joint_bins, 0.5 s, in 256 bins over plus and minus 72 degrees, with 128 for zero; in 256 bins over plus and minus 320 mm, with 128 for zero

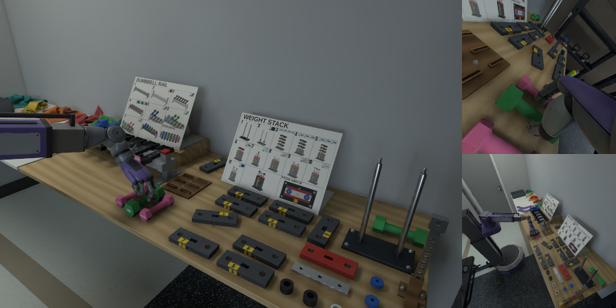R joints 23 78 72 -38 -70 83, 554 -322 49, 0 0 -100, -10 -100 0, 42, tips 15 19 122, 24 76 123, 7 76 123, -9 32 78, -18 32 70. Torso joints 621. Base. Camera -129 -1003 630, 81 41 -41, 46 -89 2

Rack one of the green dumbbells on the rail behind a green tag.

128 124 130 127 131 131 115 128 128 128 128 128 128 128 128 128 128 128 128 128 128 128 128 128 128 128
